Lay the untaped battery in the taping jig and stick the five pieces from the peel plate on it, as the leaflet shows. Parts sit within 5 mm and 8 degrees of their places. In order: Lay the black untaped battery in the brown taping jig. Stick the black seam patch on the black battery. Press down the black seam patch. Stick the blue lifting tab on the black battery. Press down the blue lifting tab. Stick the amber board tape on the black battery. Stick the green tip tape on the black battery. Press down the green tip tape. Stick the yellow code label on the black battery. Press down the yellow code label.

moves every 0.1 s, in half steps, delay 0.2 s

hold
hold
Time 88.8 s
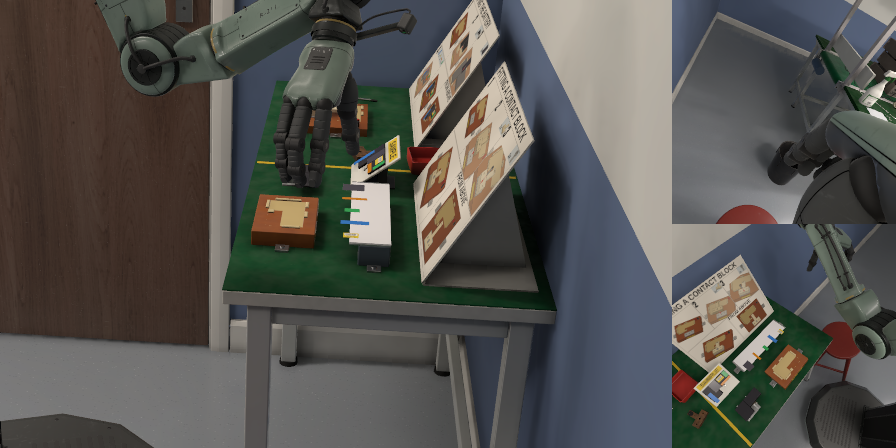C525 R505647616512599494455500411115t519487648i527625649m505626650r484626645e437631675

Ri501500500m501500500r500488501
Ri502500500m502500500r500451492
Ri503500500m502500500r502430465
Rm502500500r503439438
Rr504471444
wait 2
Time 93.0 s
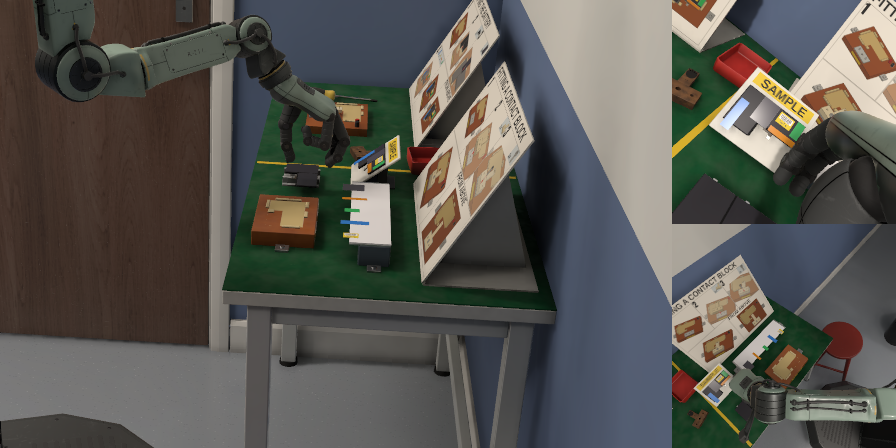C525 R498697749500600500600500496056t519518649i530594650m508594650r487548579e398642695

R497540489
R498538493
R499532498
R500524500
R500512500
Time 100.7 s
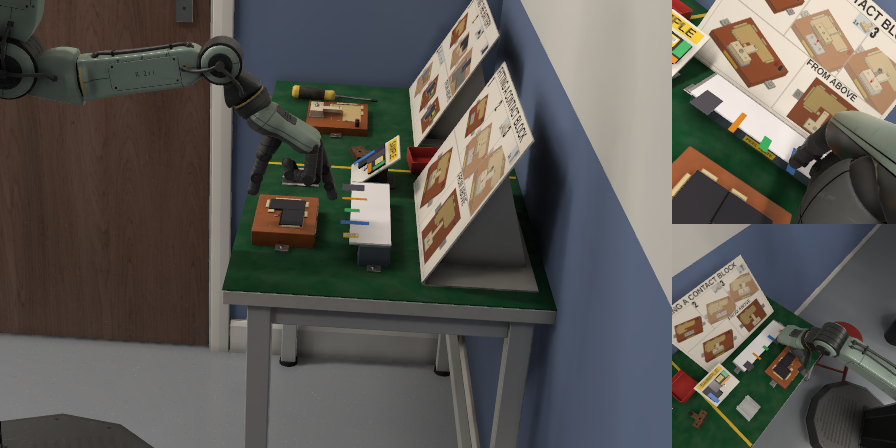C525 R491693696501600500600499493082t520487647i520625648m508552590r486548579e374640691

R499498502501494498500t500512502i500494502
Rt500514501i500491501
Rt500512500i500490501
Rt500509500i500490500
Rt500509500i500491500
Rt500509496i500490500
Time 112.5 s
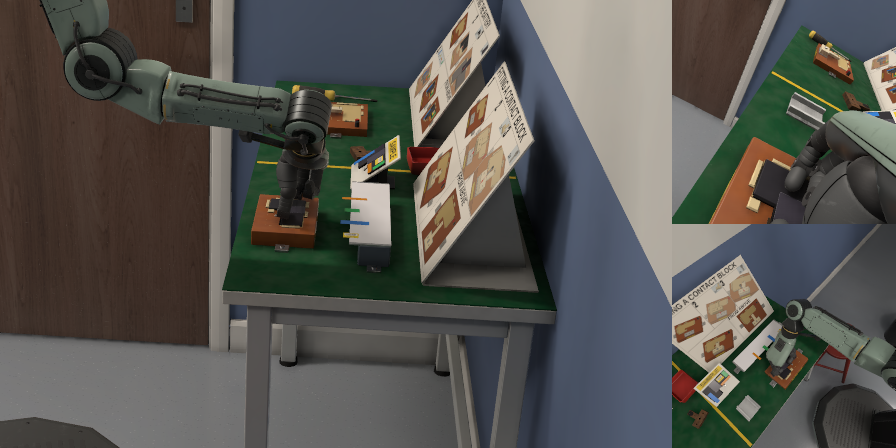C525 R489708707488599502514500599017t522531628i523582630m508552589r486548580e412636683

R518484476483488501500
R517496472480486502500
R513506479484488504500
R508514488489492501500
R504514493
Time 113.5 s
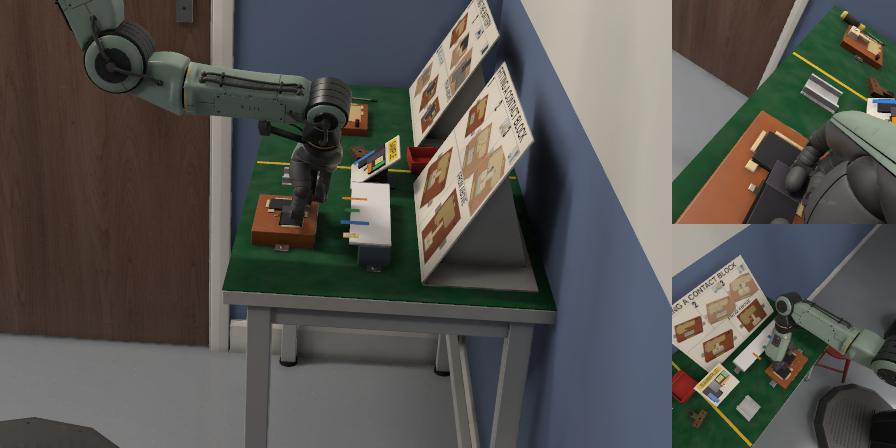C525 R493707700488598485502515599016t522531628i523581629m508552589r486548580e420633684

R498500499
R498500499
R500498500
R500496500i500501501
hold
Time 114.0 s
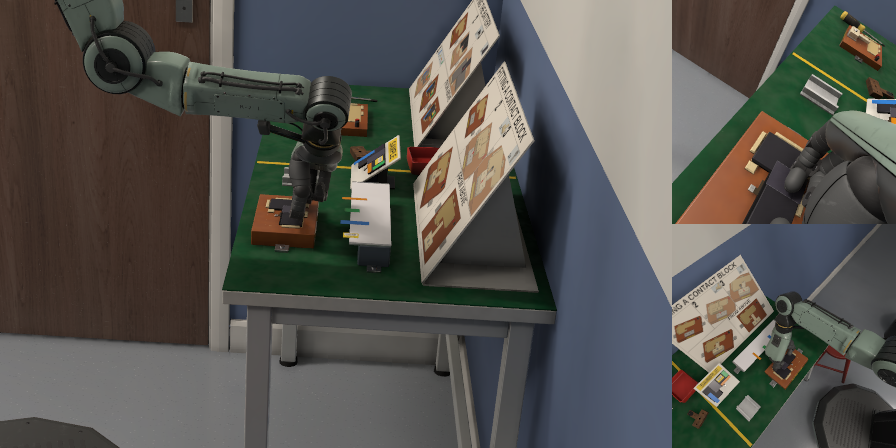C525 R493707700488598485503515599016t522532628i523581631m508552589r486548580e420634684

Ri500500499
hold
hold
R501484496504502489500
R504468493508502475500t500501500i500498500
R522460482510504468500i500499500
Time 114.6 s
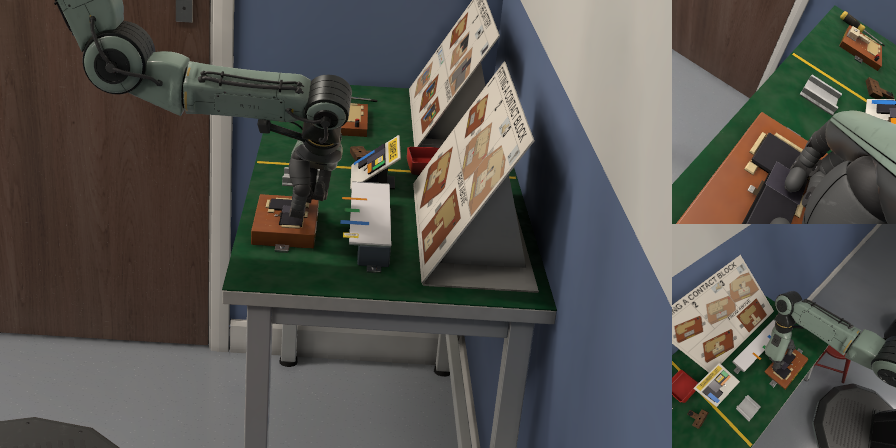C525 R493707700488598485503515599016t522532628i523581630m508552589r486548580e420634684

R542464471512504466500m500500499r500500499
R559480466512504474500i500499500m500500501r500501500
R565498466509504484500m500500501
R559510470507504496500m500500499r500500499
R547516477506504506500t500501500i500499500m500501500r500499500
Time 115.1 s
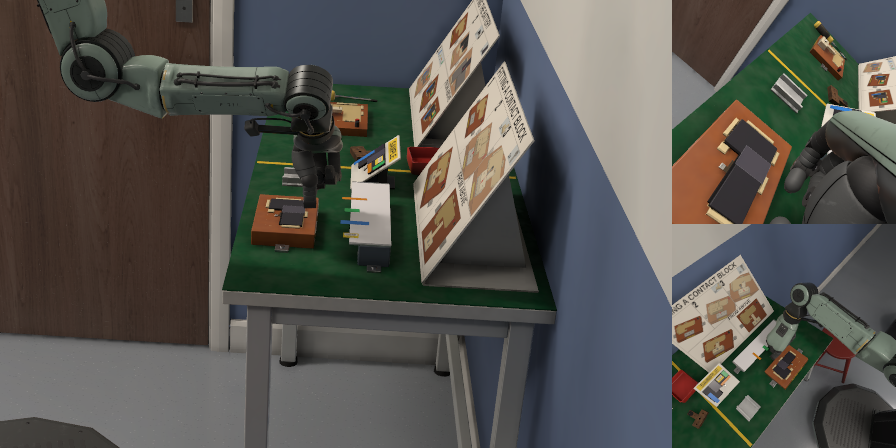C525 R502698694513599494509504600014t522533628i523580630m508552589r486548579e413636681

R532518483504502516500
R519518491502502520500m500500499r500500499
R509512497500502513500i500499500m500499500r500501500
hold
Rm500500499r501500500
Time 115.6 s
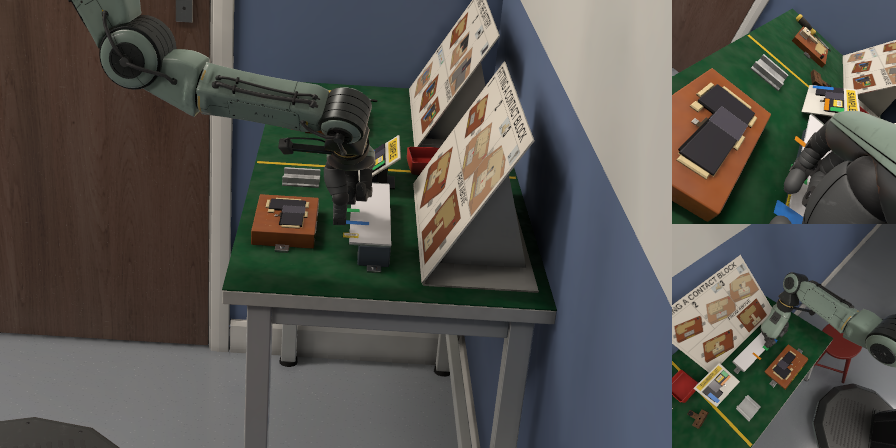C525 R513703689505600500511500599013t523533629i523579630m508553589r486548579e430628676

Rt500501500i500499500m500500501r500500501
Rm500501500r500499500
Rr500500499
R501504502r500500501
R503508509r500501500
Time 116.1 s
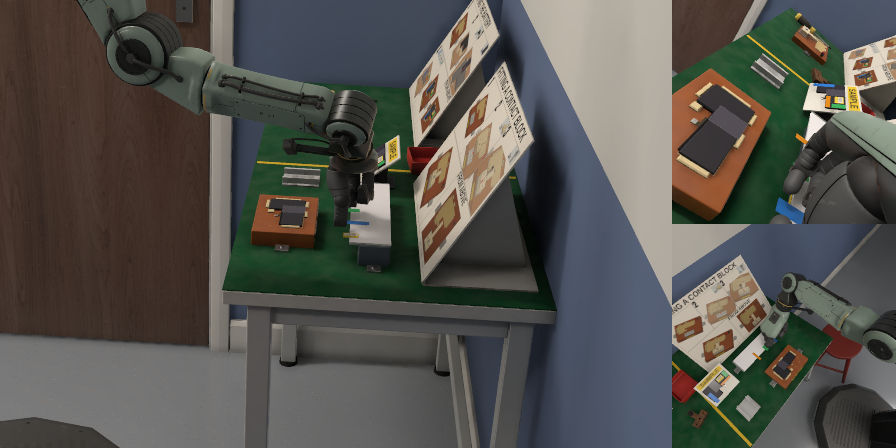C525 R513703689503600499512500599011t523534629i523578630m508552589r487548580e431627676

R505512510i500499500m500500499
R505514506t500501500m500500501r500499500
R501510502r500499500
hold
hold
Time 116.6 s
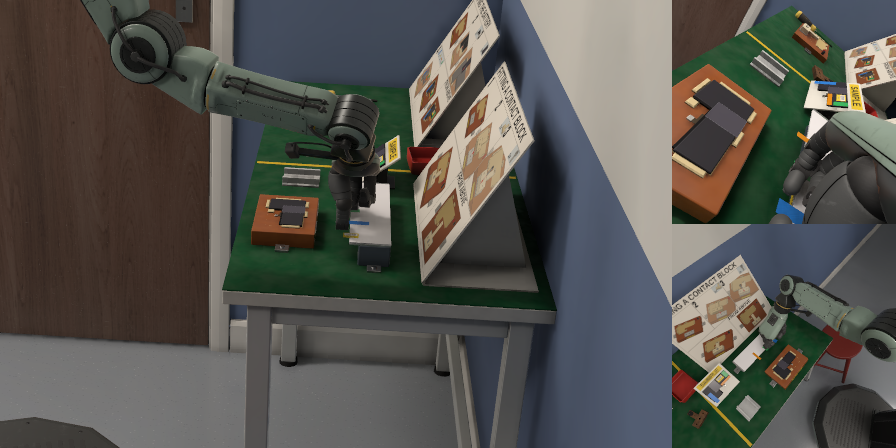C525 R514706690503600499512500599011t523535628i523577630m508553589r487549579e433626676

hold
Rt499503500i500497500
Rt500504500i501495500
Rt500504500
Ri501495500
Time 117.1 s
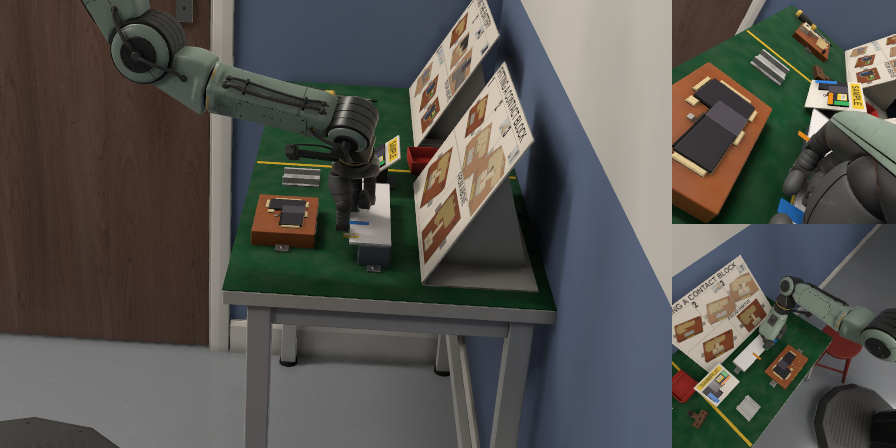C525 R514706690503600499512500599009t523536629i523576630m508553590r487548579e433626676

Ri500495500
Rt500501500i500495500
Rt499503500i500495500
Rt500504500i501495500
Rt500504500i500500499
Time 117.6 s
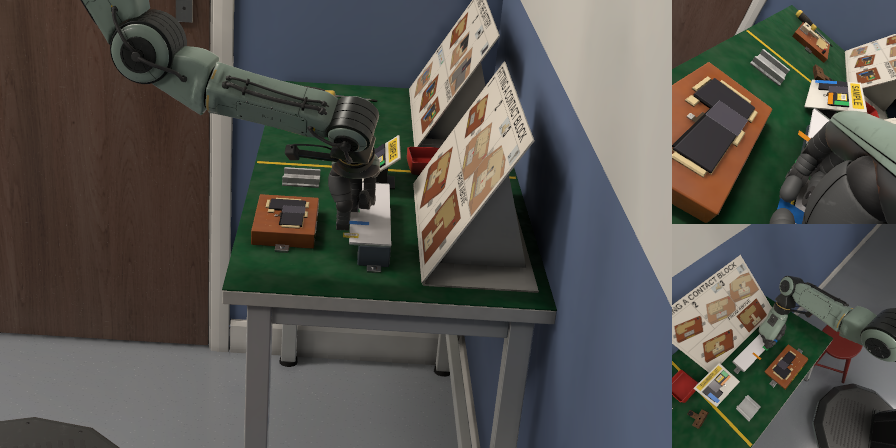C525 R514706690503600499512500599001t523540629i524568631m508553590r487548579e433626676

Rt500500499i500499499
Rm500500499
Rm500500498r500501499
hold
Rr500500499
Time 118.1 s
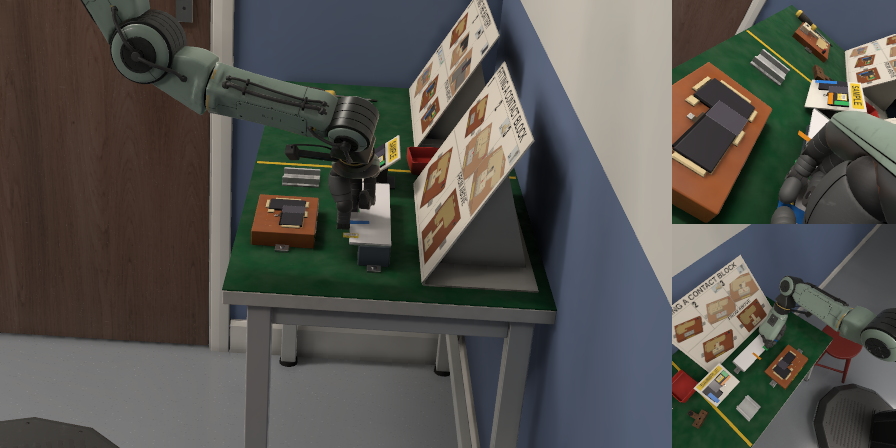C525 R514706690503600499512500599000t522542628i525567631m508553590r487548579e433626676

Rr500500499
R498494501501500498500
R493482504502500494500
R479472514502500492500m500499499
R457470531502500492500
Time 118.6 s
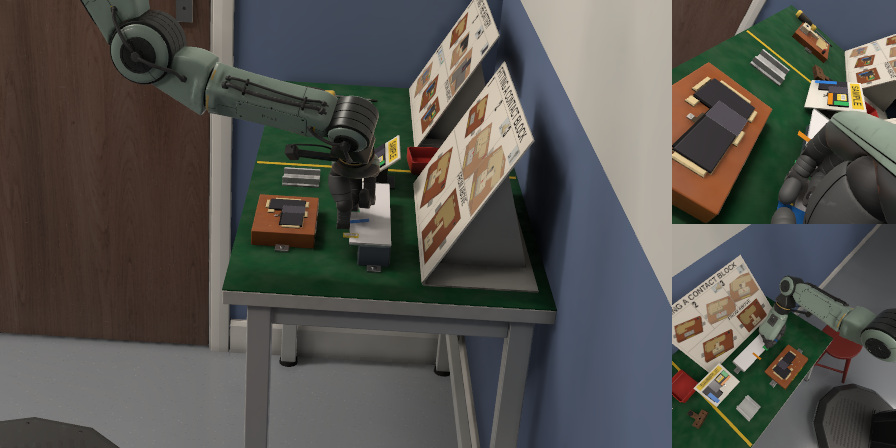C525 R514706690504600499512500599000t522541628i525566631m508553588r487549578e432627676

R440478544504500495500
R429488554504500501500
R426498557505500506500
R426506557506500508500
R432510552505500512500
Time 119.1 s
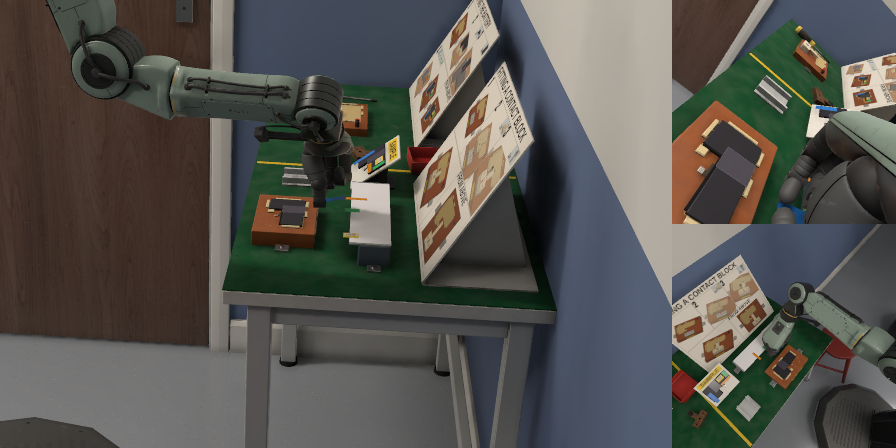C525 R502699699509600502512497599000t522541628i525566631m508552587r487549578e414636681

R440512546502500513500
R452516540502500515500
R463520531501500517500
R475522521499500518500
R488522513499500518500
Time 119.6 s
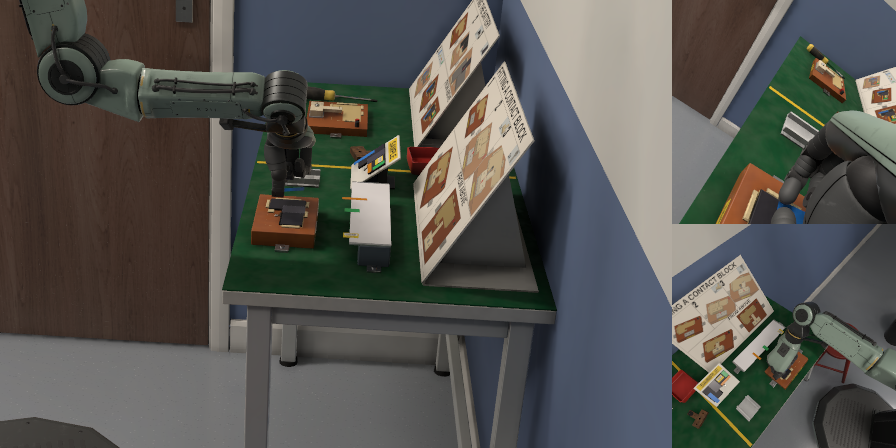C525 R485702713499600504513496599000t522541628i525566631m508552587r487549578e401640685

R496516505498500514500
R499506502
hold
hold
hold
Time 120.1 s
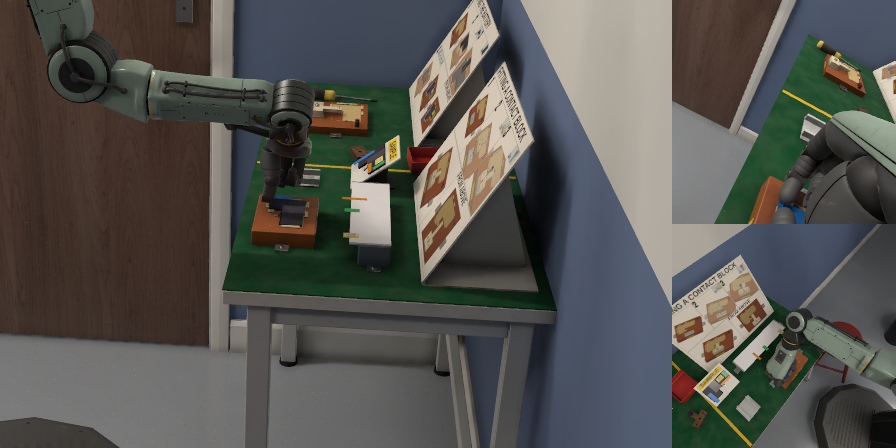C525 R481706716486599502513500599000t522541628i525566631m508552587r487549578e405639686

R501506498500502506500
R501510498498506512500
R502506494497504510500t501499500i500502500m500500501
R500500492t500497500i499507500m500500502r500500501
R499498491500500500500t500495501i499510500r500500502
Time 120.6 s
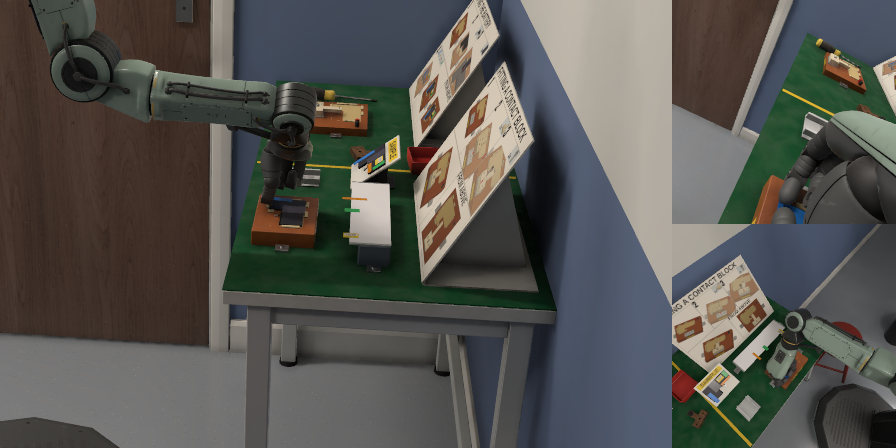C525 R480708716481598502515500599000t522541628i525566631m508552587r487549578e406638686

R497500491i499509500
R499500491i499506500
R500500494t500499500i499504500
hold
R501498498i500501500
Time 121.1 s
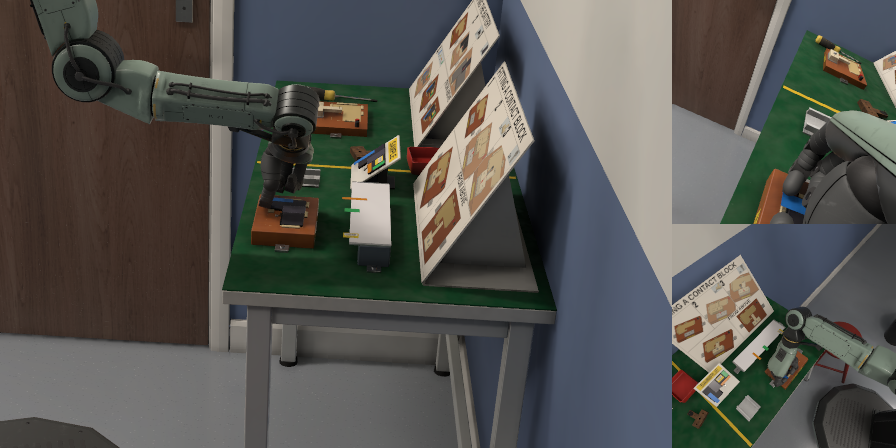C525 R480708714480598502515501599009t522537629i524577631m508552589r487549580e407638686

hold
Ri500499500
R500502500502500501500
R501502502504500501500i500498500
R501500502504500501500
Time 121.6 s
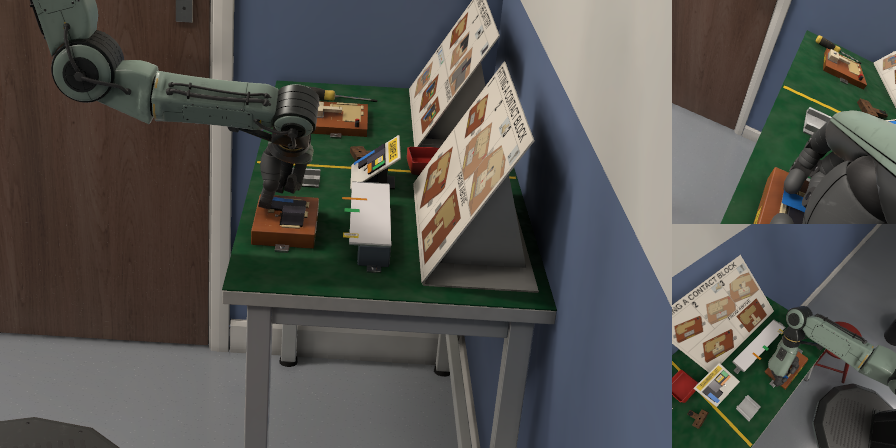C525 R480707713480598502515501599010t522536629i523579631m508552589r487549580e407638685

R501500502504500501500
R501500502503500503500i500499500
R501500502503500503500
R499500502
hold
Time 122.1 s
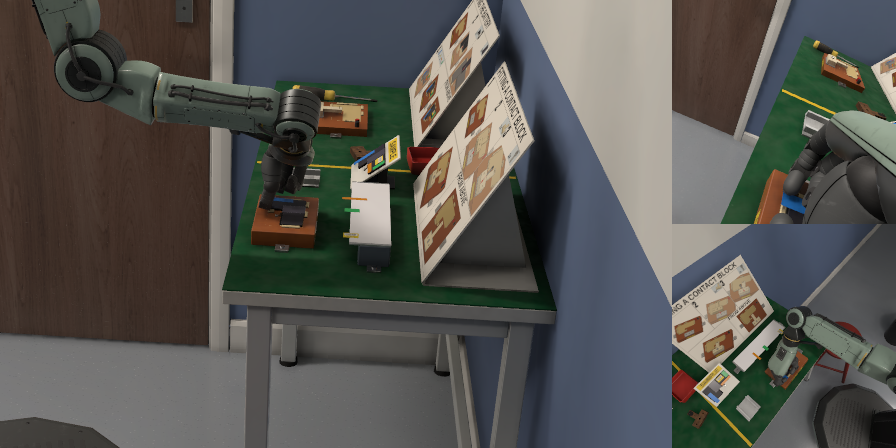C525 R480708714478598505515498599009t522536629i523577630m508552589r487549580e408638685

hold
R499500502
hold
R501500504
R501500504
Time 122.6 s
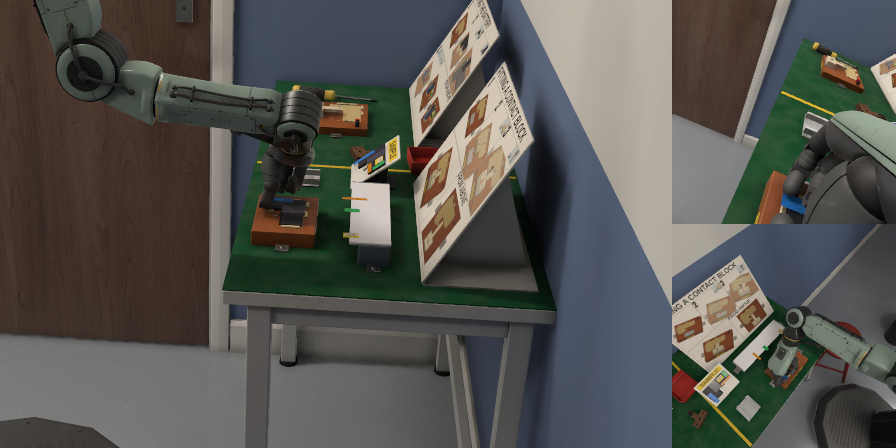C525 R480708714478597506515497599009t522536629i523576630m508552589r487549580e409638685

R501500504
R500500506
R500500506i500501500
R501500504
hold
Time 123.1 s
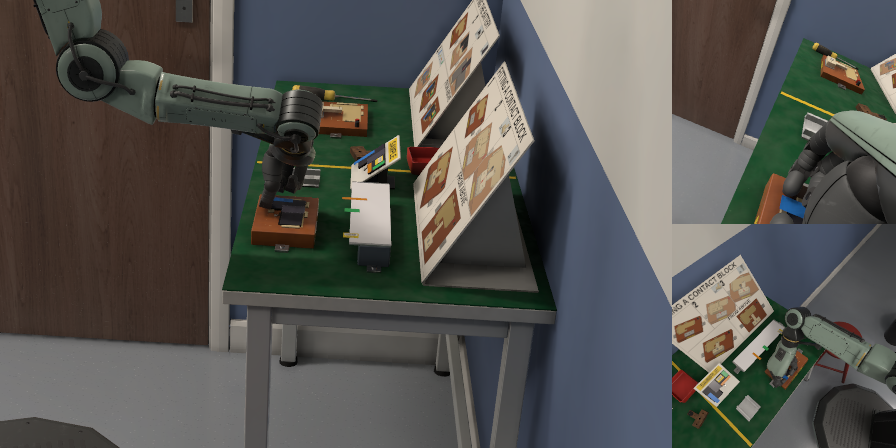C525 R480708715478597506515497599008t522536629i523576630m508552589r487549580e409638685

hold
hold
R512488495493496496500
R524480489485490493500
R534484483480486492500
R537496480478484491500
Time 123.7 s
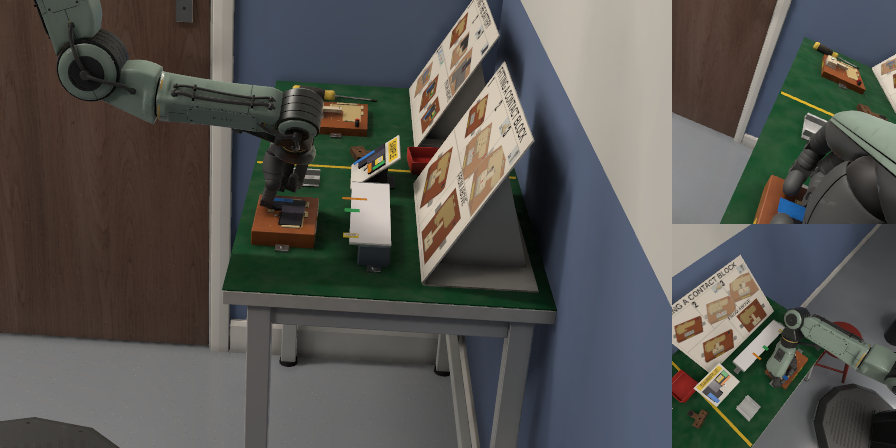C525 R481707715479598504514499599009t522536629i524577630m508552589r487549580e409638686

R530506484481486492500
R517512491489492495500
R507514496495496496500
R502512499
R500508500
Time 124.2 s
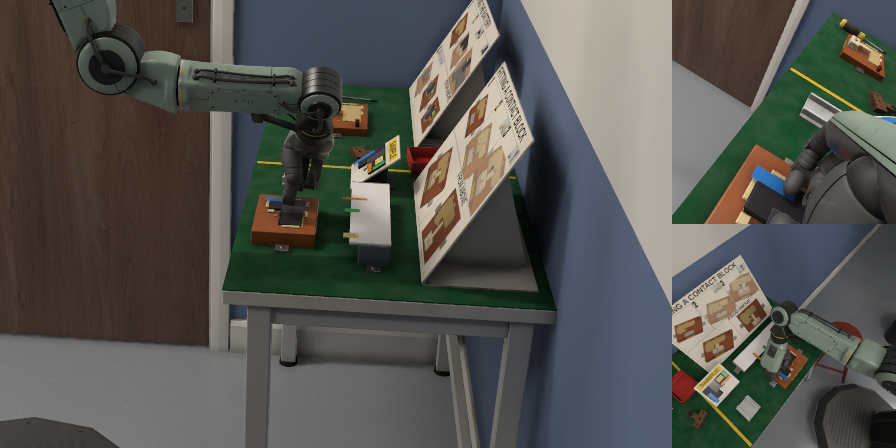C525 R489706710486598486503515599009t522536629i524577630m508552589r487549580e416635687

hold
R498502499i499501502
R498496499
R490494499
R481494500
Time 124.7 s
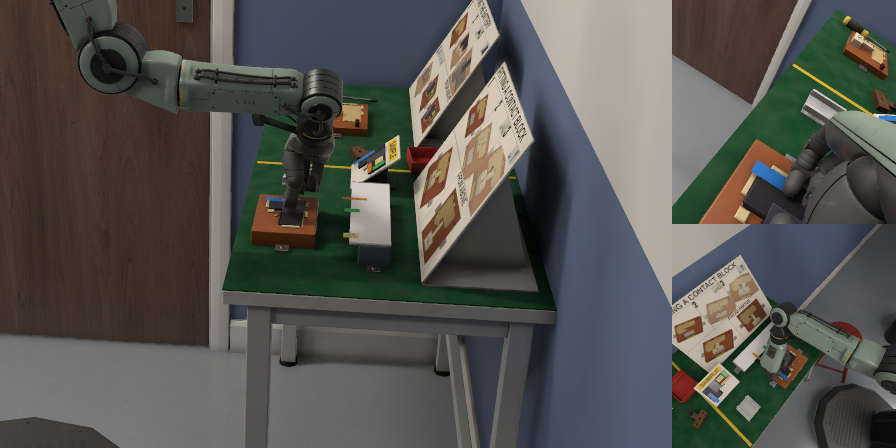C525 R490707710487598485502515599008t522536629i524576630m508552589r487549580e416635687

R479496500
R481502500i500500499
R487510500
R496512501
R500508500
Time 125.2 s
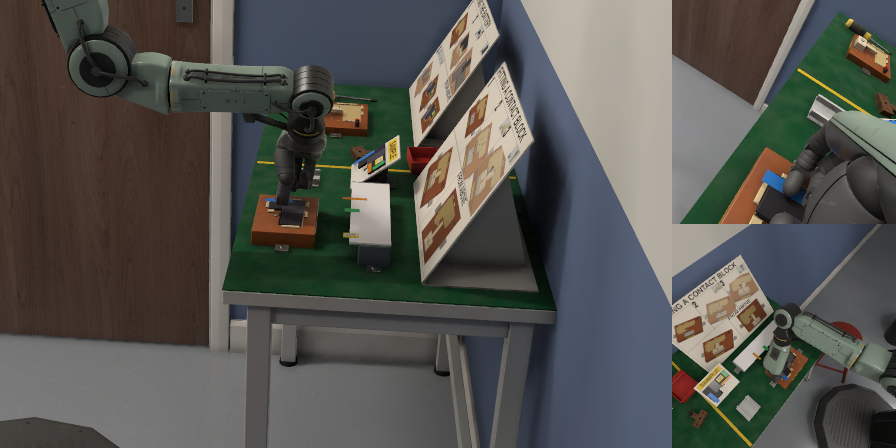C525 R486706710487598485502515599009t522536629i523577631m508552589r487549580e412637687

hold
R501502498
R501500498i499501502
R500498500
R500498500
R500496500i500501501
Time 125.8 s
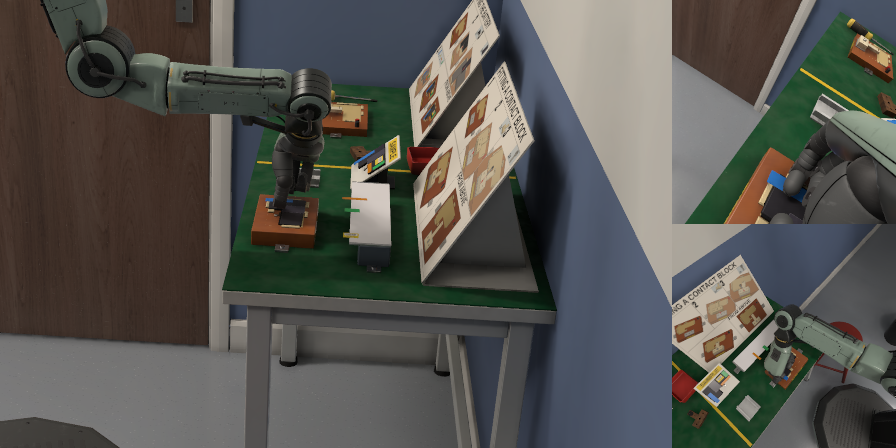C525 R485707710487598485502515599009t522536629i524576630m508552589r487549580e412637687

R500494500
hold
Ri500500499
hold
hold
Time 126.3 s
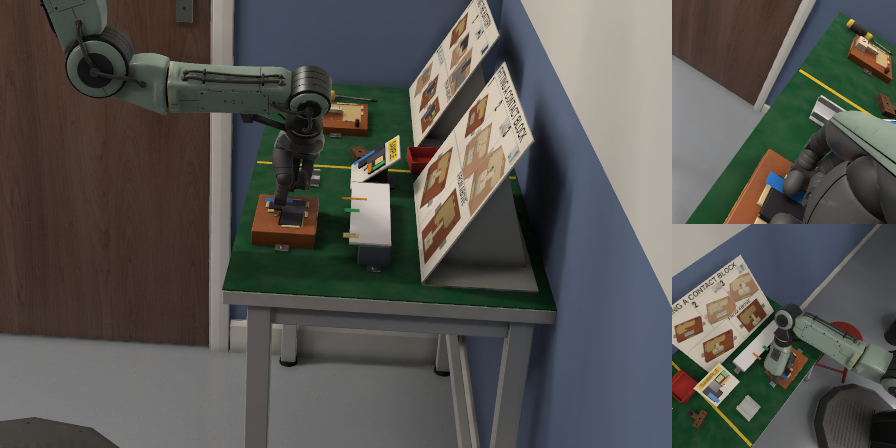C525 R485706710487598485502515599009t522536629i523577631m508552589r487549580e411637687

R504482499504502487500
R513464500511504472500t500501500i500498500
R539460504514504467500t500500499i500499500
R567466508516504467500m500500499r500500499
R584484511514504475500t500499500m500500501r500499500
R588502512510504486500t501500500i500499500m499500500r500500499
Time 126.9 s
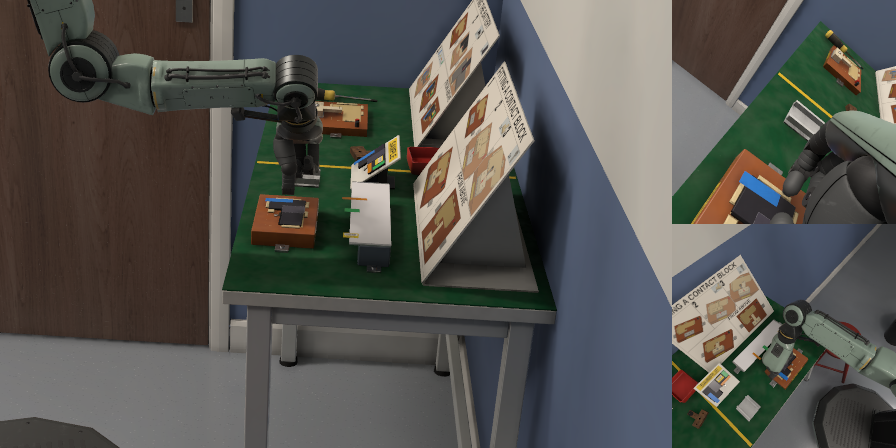C525 R492699711507600493507506600008t522537628i524576631m508552589r487549580e405639686

R578510511507504498500m500500499
R562512509505504506500r500500499
R544518505500502513500t500501500m500500501r500500501
R528520504499502518500m500500501r500500501
R514512502500502513500r500500499
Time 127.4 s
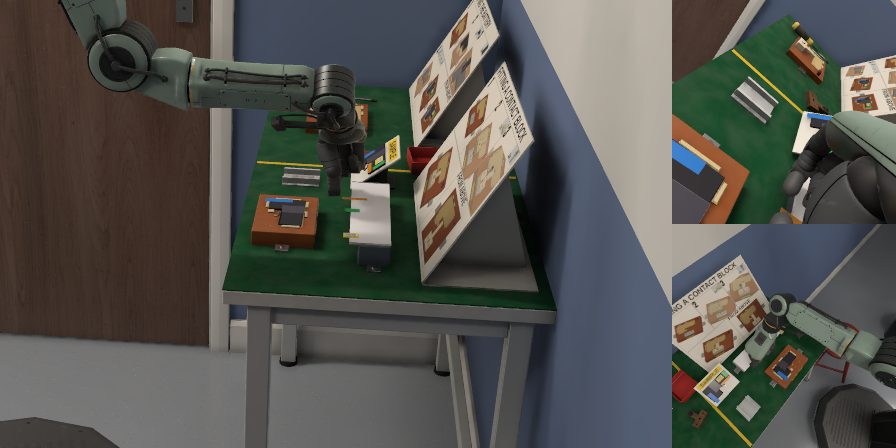C525 R512701714511599500511499599008t523536628i524575631m508552588r487549579e421633686

Ri500499500m500501499
R498500499
Rm500500499
Rt500501500m500500502r500500502
hold
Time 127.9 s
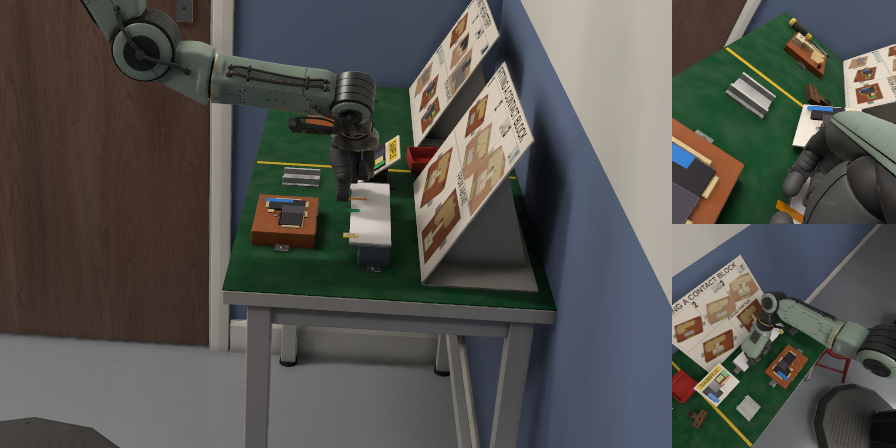C525 R515703715503600500512500599007t523537628i524575631m508553588r487548578e430628686

R503504503
R506508508
R505512510
R502514507
R501510502
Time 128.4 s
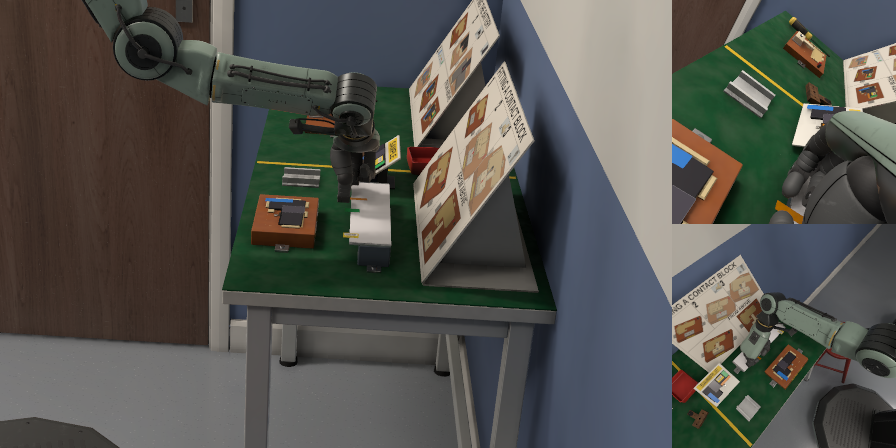C525 R515704716503600500512500599006t523538628i524574631m508552590r487548580e431628686

R500504500
hold
Ri500498500
Rt500504500i501495500
hold
Ri501495500
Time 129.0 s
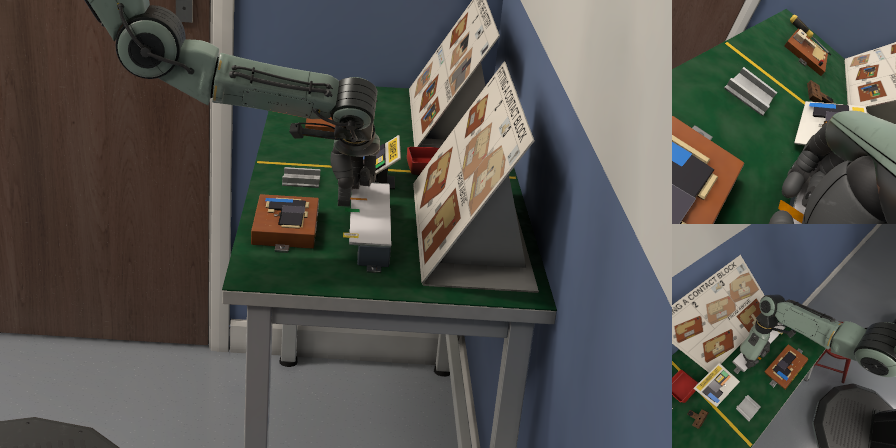C525 R516706716503600500512500599006t523538628i524574631m508552590r487548580e432627686

Rt499503500i500495500
Ri500495500
Rt499503500i500495500
Rt500504500
Rt500504500i500500499
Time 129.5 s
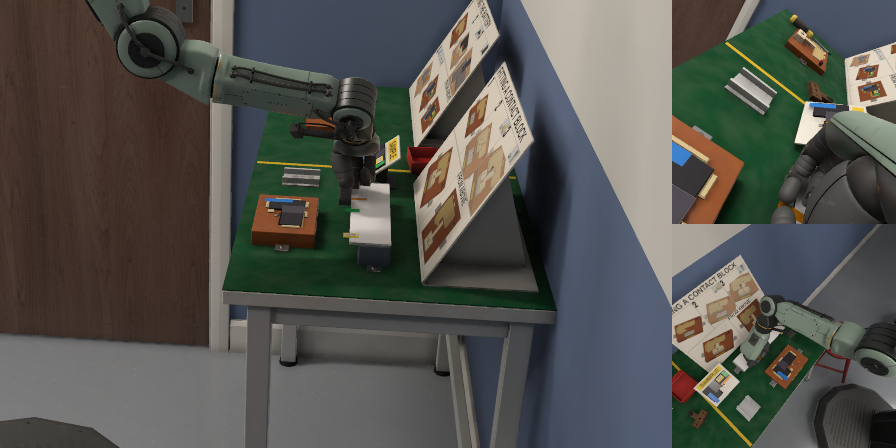C525 R516706716503600500512500599000t522543629i525566631m508552590r487548580e432627686

Rt500500499i500499499
Rt501499499m500500499r500500499
Rm500500498
Rr500500498
R500498500
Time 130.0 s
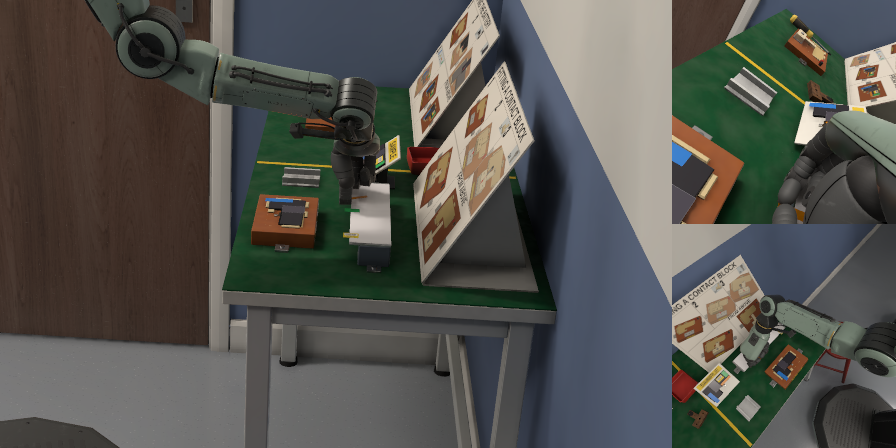C525 R516706716503600500512500599000t522544628i525564631m508553590r487548580e432627686

R496486499502506494500m500500499
R489474495505514491500
R477472487507528492500
R470476482509540492500
R466486481512546495500
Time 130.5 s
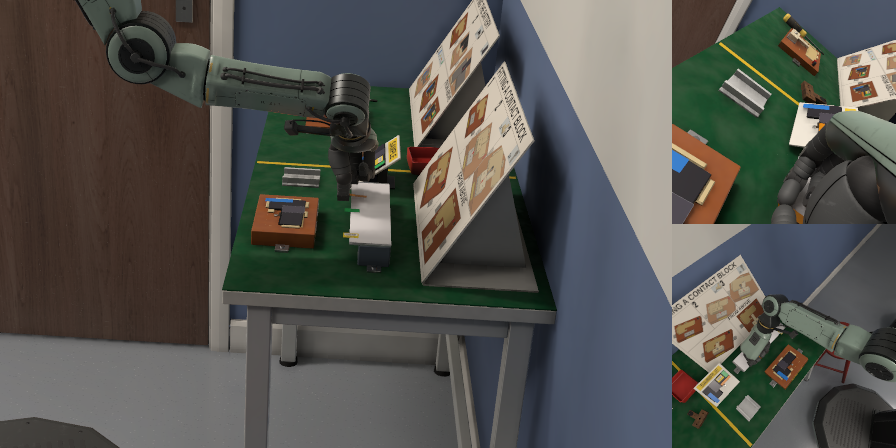C525 R515703716507600501516498599000t522544628i525564630m508553588r487548578e426631686

R468492482511548499500
R470498482510548501500
R468500482510548501500
R466502481510548501500
R468502482510546503500
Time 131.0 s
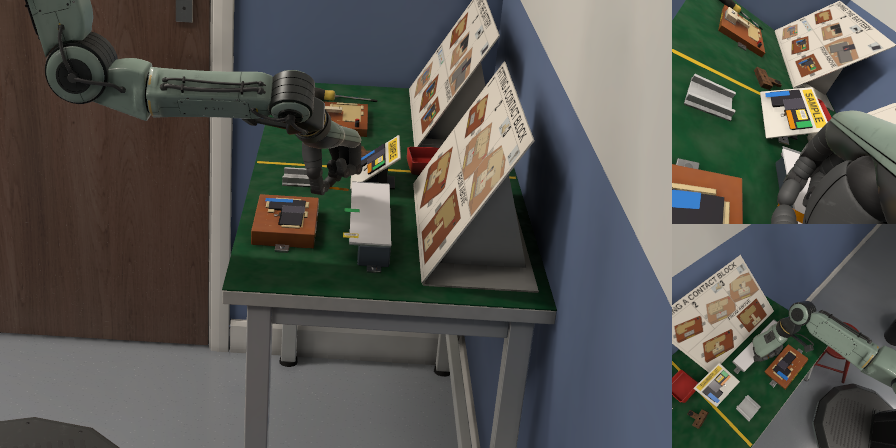C525 R507699711512599506555488583000t522544628i525564630m508553587r487548578e402639685

R470504482510546503500
R470504482510548503500
R470506482509548505500
R471508485509546505500
R471510485508546507500
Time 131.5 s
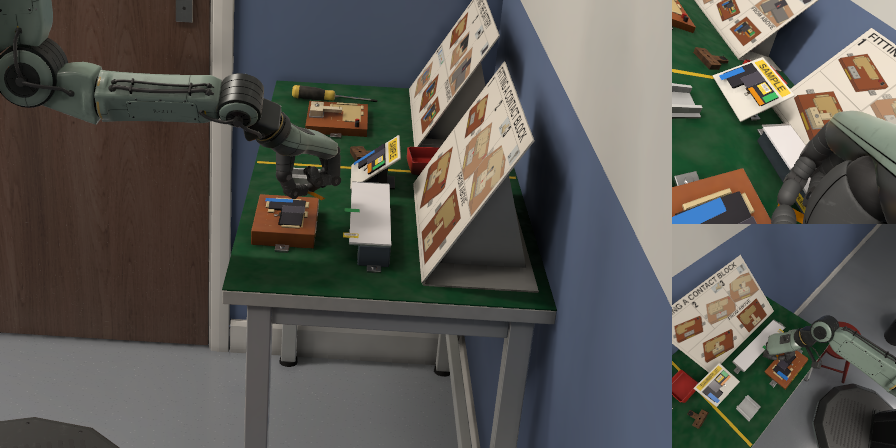C525 R498700706513599511586484549000t522544628i525564630m508553587r487548578e382642687

R473510485508546509500
R479514487505544510500
R483518488504542514500
R486520491504538516500
R493520496502530515500
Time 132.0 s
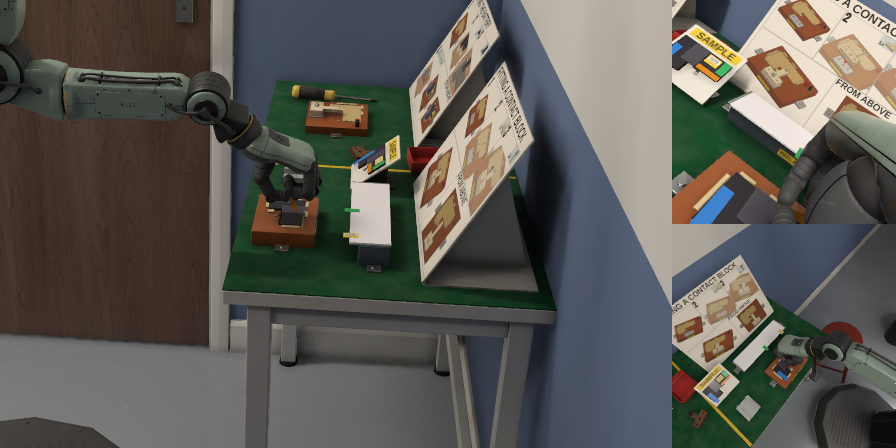C525 R491702702511598514599488506000t522544628i525564630m508553587r487548578e369642687

R499514498499518510500
hold
hold
hold
hold
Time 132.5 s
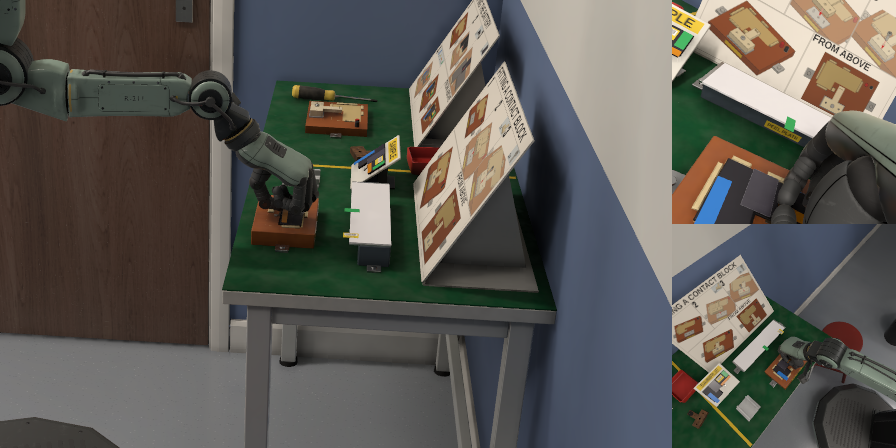C525 R489707701504599513599499483000t522544628i525564630m508553587r487548578e370642686

R498502499510498501500
R496506499518498501500
R497508497520500504500
R497506497520500504500
R496502499512500502500
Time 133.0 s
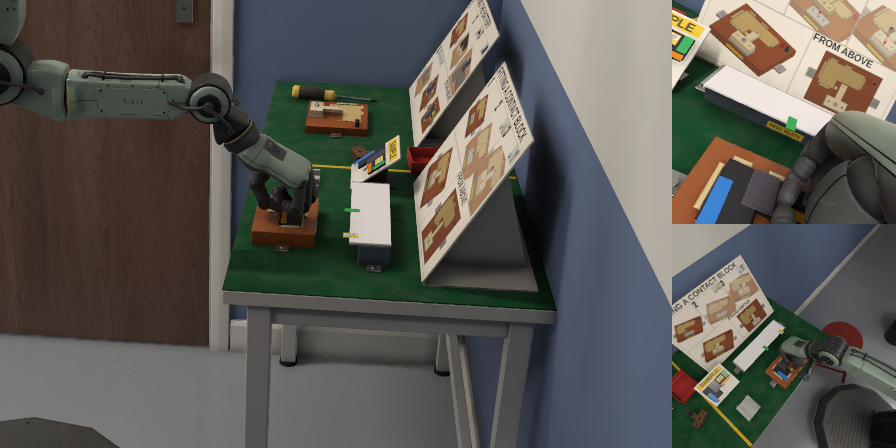C525 R488707701503598520599500484000t522544628i525564630m508553587r487548578e370642687

R493500502504500501500i500501500
R491498503t500499500
R491498501t500498500i500502500
R493498502
R495500503t500496500i499504500
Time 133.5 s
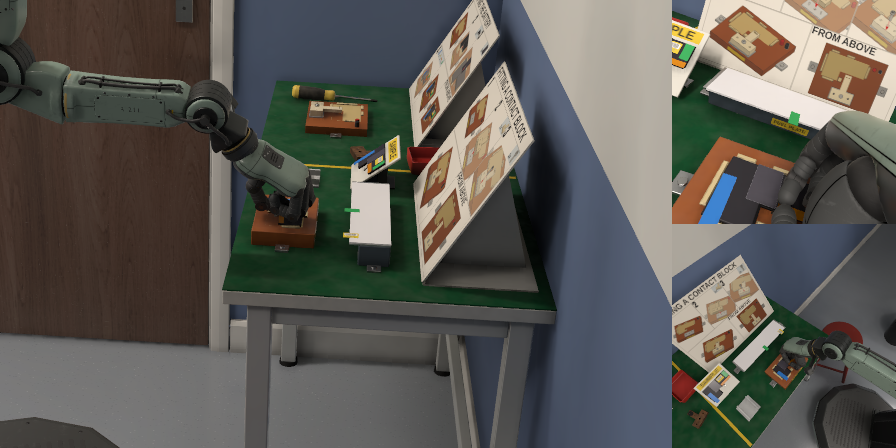C525 R487708702501596529599504484000t522544628i525564630m508553587r487548578e370642687

R496500501t500494500i499509500m500500501r500500501
Rt500496500i498511500
R500500500498500499500i499510500m500500502r500500502
R500500500496500501500t500501501
R500500500494500500500
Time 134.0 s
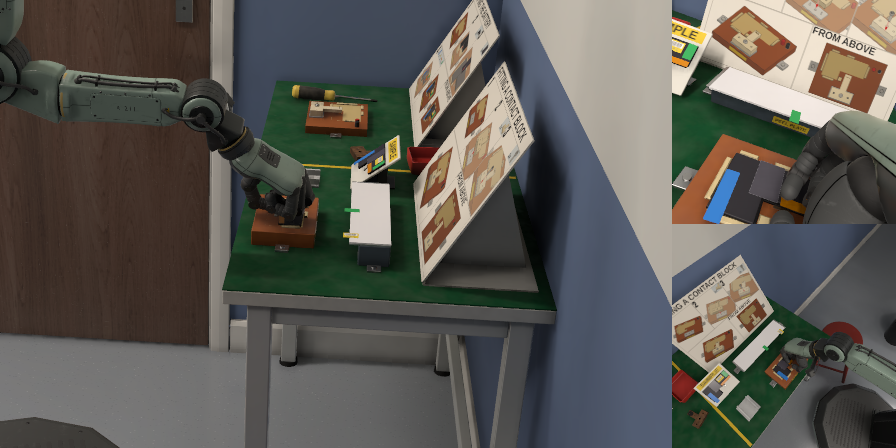C525 R485707702501596529599504484006t522537628i524573630m508553588r487548578e369641687

R502498501494500500500t500501500
R501500502496500499500i500499500
R502500501499500496500i500498500
Ri500497500
R502500499501500496500
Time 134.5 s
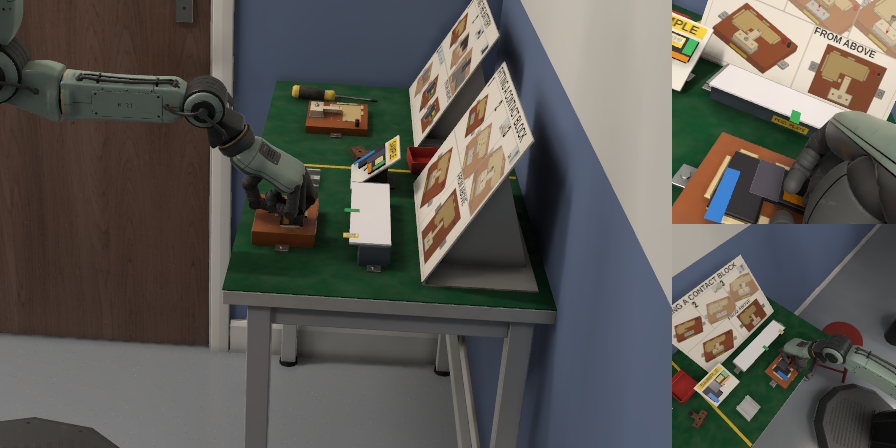C525 R485707702501597525599503484008t522538629i523578630m508553589r487548580e369641687

R504500501500500494500i500498500
R502502501500500494500i500498500
hold
R500500500
hold
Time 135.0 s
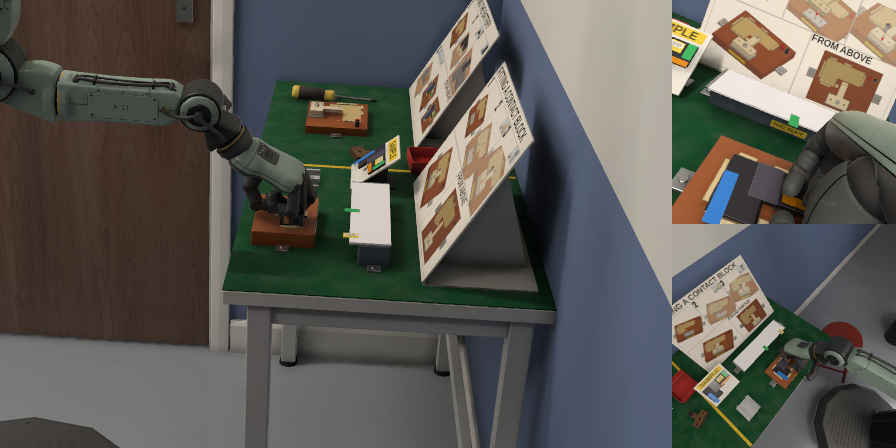C525 R486707702506597525599498484006t522539628i524575630m508553589r487548580e367641687

hold
R502500499
hold
R502500501
R504500501i500500501
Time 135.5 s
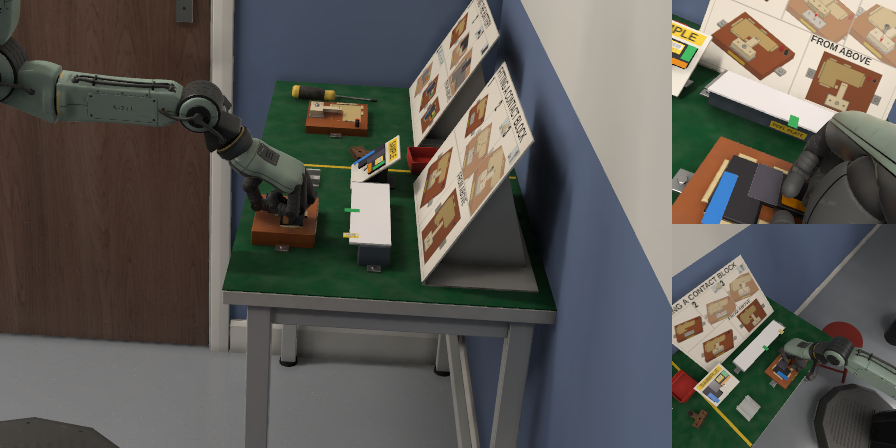C525 R486707702506597525599498484005t522539628i524574630m508553589r487548580e367641687

R506500500
R506500500
R504500499
R504500499
hold
